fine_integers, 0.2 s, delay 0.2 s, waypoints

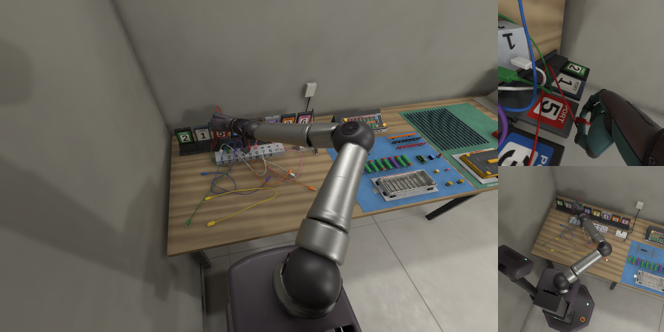R 753 136 165, 94 6 -34, -5 100 5, 2, tips 15 35 106, 18 58 109, 7 46 63, -10 43 55, -22 42 51. Base. Camera 15 139 761, 60 -12 -79, -19 -98 0
75339,13604,16536,-96,19194,820,153,1471,3522,10623,1831,5787,10868,656,4563,6265,-1048,4318,5544,-2190,4229,5065,0,0,0

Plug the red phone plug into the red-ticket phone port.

75452,13264,16083,466,19342,1643,0,2097,5773,9141,2331,3737,9295,658,4561,6274,-1030,4307,5510,-2159,4217,5023,-49,-56,-2
